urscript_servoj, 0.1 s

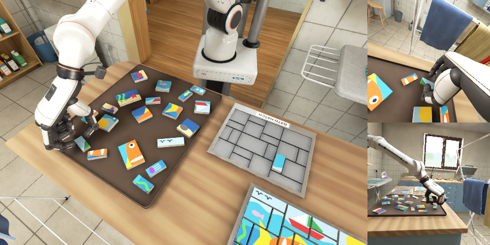R joints 35 31 87 15 30 -24, 693 -361 27, 9 16 -98, 84 -55 -1, 13, tips 24 42 154, 25 90 156, 9 62 105, -14 57 94, -30 55 85. Torso joints 414. Base. Camera 951 10 526, -61 -13 -78, -20 98 0
servoj([0.6194, 0.5479, 1.5269, 0.2619, 0.5320, -0.4169])
rq_move(231)
set_thumb([0.024, 0.042, 0.154])
set_index([0.025, 0.090, 0.156])
set_middle([0.009, 0.062, 0.105])
set_ring([-0.014, 0.057, 0.094])
set_little([-0.030, 0.055, 0.085])
set_torso([0.414])
set_base([0.000, 0.000, 0.0000])

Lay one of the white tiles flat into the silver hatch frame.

servoj([0.6163, 0.5510, 1.5322, 0.2551, 0.5104, -0.4040])
rq_move(232)
set_index([0.024, 0.090, 0.156])
set_little([-0.030, 0.055, 0.084])
set_base([0.000, 0.000, -0.0001])
